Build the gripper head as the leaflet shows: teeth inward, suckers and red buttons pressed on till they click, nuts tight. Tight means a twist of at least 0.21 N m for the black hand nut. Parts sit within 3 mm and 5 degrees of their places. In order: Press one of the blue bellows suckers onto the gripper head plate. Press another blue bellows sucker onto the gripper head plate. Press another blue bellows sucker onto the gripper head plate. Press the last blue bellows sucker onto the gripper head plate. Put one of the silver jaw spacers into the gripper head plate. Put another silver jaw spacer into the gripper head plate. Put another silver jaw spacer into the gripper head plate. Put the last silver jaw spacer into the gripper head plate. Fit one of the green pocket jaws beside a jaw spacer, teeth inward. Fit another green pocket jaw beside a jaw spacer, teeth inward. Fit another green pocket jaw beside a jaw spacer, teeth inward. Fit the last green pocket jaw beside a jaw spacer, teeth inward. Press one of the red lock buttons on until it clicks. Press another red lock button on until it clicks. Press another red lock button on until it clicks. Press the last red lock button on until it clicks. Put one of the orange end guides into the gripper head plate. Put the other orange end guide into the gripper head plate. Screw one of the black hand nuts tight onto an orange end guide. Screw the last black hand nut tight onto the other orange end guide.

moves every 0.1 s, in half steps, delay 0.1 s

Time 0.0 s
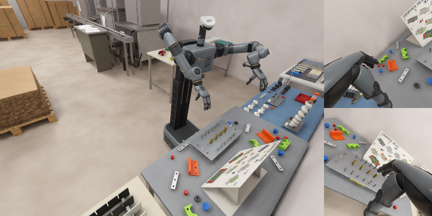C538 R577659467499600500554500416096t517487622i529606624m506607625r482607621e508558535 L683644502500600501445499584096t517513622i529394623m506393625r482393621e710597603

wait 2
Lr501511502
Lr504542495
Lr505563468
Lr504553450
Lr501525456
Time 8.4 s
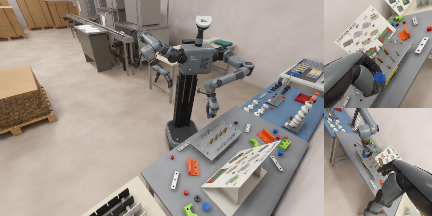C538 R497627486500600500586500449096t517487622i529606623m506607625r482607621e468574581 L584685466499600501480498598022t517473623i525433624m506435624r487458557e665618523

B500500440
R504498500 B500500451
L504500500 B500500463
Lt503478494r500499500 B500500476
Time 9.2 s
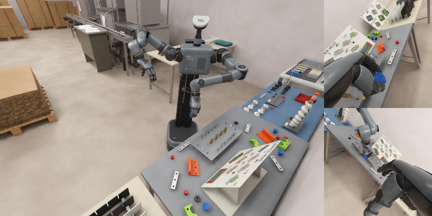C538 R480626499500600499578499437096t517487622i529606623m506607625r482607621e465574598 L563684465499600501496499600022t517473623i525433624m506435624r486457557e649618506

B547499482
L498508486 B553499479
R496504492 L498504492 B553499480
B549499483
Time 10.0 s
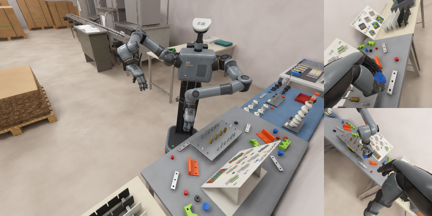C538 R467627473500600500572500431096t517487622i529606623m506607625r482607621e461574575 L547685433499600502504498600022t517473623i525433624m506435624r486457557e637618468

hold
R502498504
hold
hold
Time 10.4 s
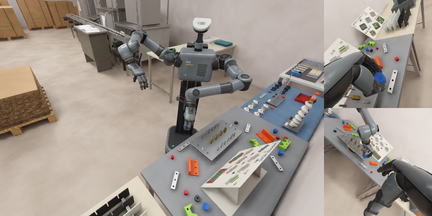C538 R468626474500600500572500431096t517487622i529606623m506607625r482607621e461574575 L548685434499600501504499600022t517473623i525433624m506435624r486457557e637618469

hold
hold
hold
hold
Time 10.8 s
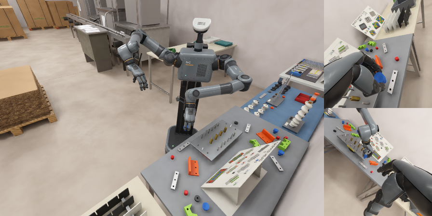C538 R468626474500600500572500431096t517487622i529606623m506607625r482607621e461574575 L548685434499600501504499600022t517473623i525433624m506435624r486457557e637618469

L518486494500494500500
L540474489502488500500
L568472484502480502500
L591478478502474502500
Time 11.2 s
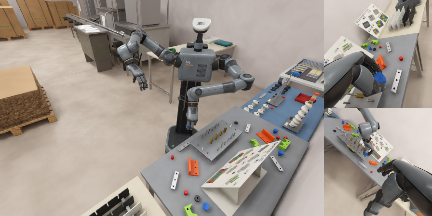C538 R467627474500600500572500431096t517487622i529606623m506607625r482607621e461574575 L556681432499600502496498600022t517473623i525433624m506435624r486457557e643615469

L603488476502472502500
L607496474502470502500
L605504472502468502500
L599508474502470502500
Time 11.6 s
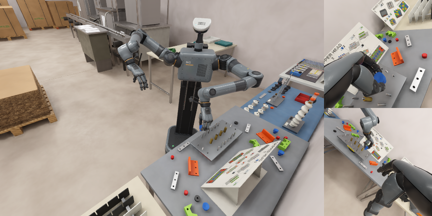C538 R468626474500600500572500431096t517487622i529606623m506607625r482607621e461574575 L578679426496600502474497596022t517473623i525433624m506435624r486457557e658613474

L584516480502474502500
L566522483500480502500
L540532489500488500500
L516534496
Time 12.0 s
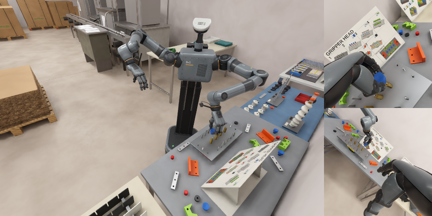C538 R468626474500600500572500431096t517487622i529606623m506607625r482607621e461574575 L593684423494600502460496591022t517473623i525433624m506435624r486457557e666613478

L502524500
hold
L500500500
hold
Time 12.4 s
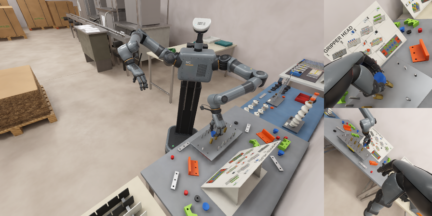C538 R467626474500600500572500431096t517487622i529606623m506607625r482607621e461574575 L593687423494600502459496591022t517473623i525433624m506435624r486457557e666614478

hold
hold
L500510498502500500500
L500520496504500500500
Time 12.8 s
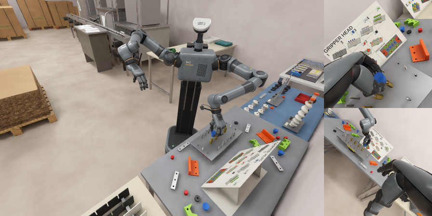C538 R468626474500600500572500431096t517487622i529606623m506607625r482607621e461574575 L593688423494600503459495591022t517473623i525433624m506435624r486457557e665615478

L502520498
L500514500
L500514500
L500514500
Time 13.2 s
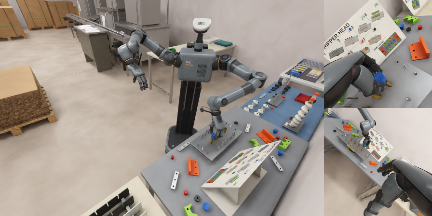C538 R468626474500600500572500431096t517487622i529606623m506607625r482607621e461574575 L593692422494600504459494591022t517473623i525433624m506435624r486457557e665617477

hold
hold
hold
L500504500
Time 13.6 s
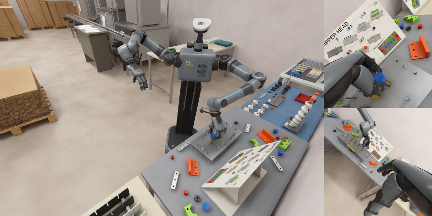C538 R468626474500600500572500431096t517487622i529606623m506607625r482607621e461574575 L593693422494600504459494591022t517473623i525433624m506435624r486457557e665617477

L500510500
L500514500
L500520502
L502520500
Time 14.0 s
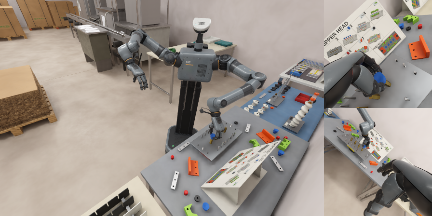C538 R468626475500600500572500431096t517487622i529606623m506607625r482607621e461574575 L593694422494600503459495591022t517473623i525434624m506436624r486457557e664618477

Lt504478493m500510497
hold
hold
L500504502
L500496502
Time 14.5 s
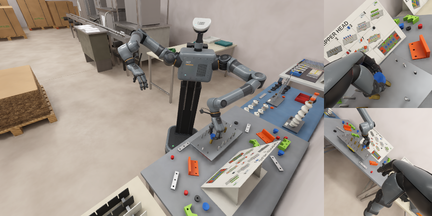C538 R468626475500600500572500431096t517487622i529606623m506607625r482607621e461574575 L593694422494600503459495591022t518473623i525434624m506436624r486457557e664618477

L500494500
hold
hold
Lt502483495i499508498m500507497
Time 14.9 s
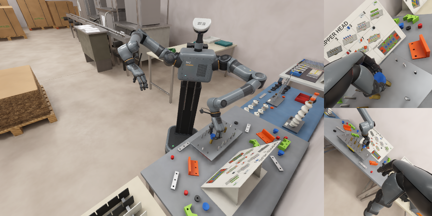C538 R468626474500600500572500431096t517487622i529606623m506607625r482607621e461574575 L593693422495600504459494591023t518474623i525434624m506436624r486457557e665617477

Lt500494499i500503499m500503499
Lt500501500i500499500m500499500
Lt500501500i500499500m500499500
Lt500501500i500498500m500498500
Lt500502500i500498500m500498500
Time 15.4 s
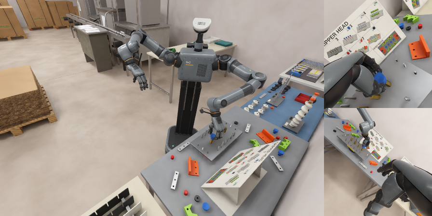C538 R468626474500600500572500431096t517487622i529606623m506607625r482607621e461574575 L593693422494600504459494591027t518476624i525432625m506434625r486457557e665617477

Lt500505500i501494500m500493500r500501501
Lt500510499i501489500m500486499r500501505
Lt500508500i501492500m500489500r500503507
Lt499505500m500494500r500502507
